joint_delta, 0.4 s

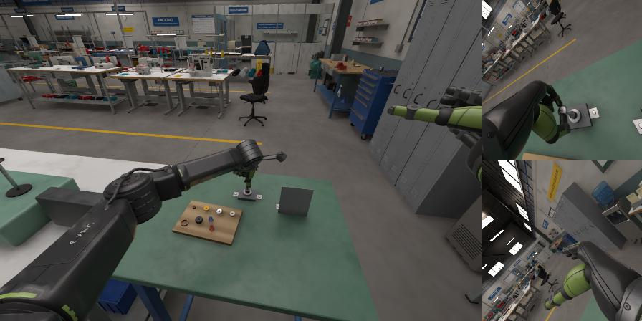R joints 80 54 -47 141 18 -91 150, 478 -187 448, 84 55 2, 54 -83 11, 96, tips 15 -12 123, 21 106 124, 4 106 125, -13 107 122, -28 104 102. L joints 79 20 -79 67 -138 78 -111, 671 139 69, 2 2 -100, -94 -34 -3, 8, tips 18 -30 107, 18 -62 108, 6 -45 65, -10 -41 58, -22 -41 52. Torso joints 448. Base. Camera 111 21 538, 81 21 -54, 25 -97 0

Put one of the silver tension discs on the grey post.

L492499495496494491505492t500499499i501505498m500500500r500500500l500500500 B500500500
